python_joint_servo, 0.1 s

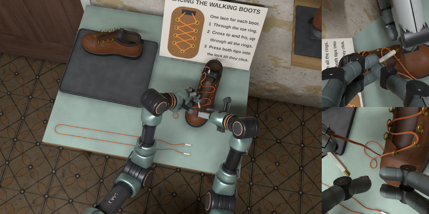R joints 51 -14 88 26 -109 97, 640 -7 915, 33 61 -72, 39 -79 -48, 9, tips 0 -13 130, 12 12 131, -12 12 130. L joints 54 -14 94 20 -108 0, 658 37 970, 51 -53 -68, -73 15 -67, 0, tips 0 4 147, 12 -4 148, -12 -4 147. Torso joints 490. Base. Camera 150 20 2144, 35 11 -93, 31 -95 1
right.servo_j([0.894, -0.246, 1.531, 0.455, -1.902, 1.696])
right.gripper.move(0.009)
right.move_thumb(0.000, -0.013, 0.130)
right.move_index(0.012, 0.012, 0.131)
right.move_middle(-0.012, 0.012, 0.130)
left.servo_j([0.943, -0.236, 1.632, 0.344, -1.878, 0.000])
left.gripper.move(0.000)
left.move_thumb(0.000, 0.004, 0.147)
left.move_index(0.012, -0.004, 0.148)
left.move_middle(-0.012, -0.004, 0.147)
torso.move(0.490)
base.move(0.000, 0.000, 0.000)

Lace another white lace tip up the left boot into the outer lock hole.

right.servo_j([0.886, -0.210, 1.548, 0.416, -1.917, 1.517])
right.move_index(0.012, 0.013, 0.131)
right.move_middle(-0.012, 0.012, 0.131)
left.servo_j([0.958, -0.175, 1.631, 0.533, -1.828, 0.270])
left.move_thumb(0.000, -0.002, 0.144)
left.move_index(0.012, 0.002, 0.145)
left.move_middle(-0.012, 0.000, 0.145)
